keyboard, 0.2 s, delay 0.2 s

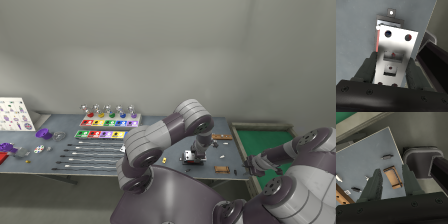R 464 738 174, -1 100 0, -25 0 -97, 42. L 178 732 260, -1 100 -1, -3 -1 -100, 58. Base. Camera 867, 0 76 65, 100 0 0

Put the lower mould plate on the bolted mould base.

L> w5 x10
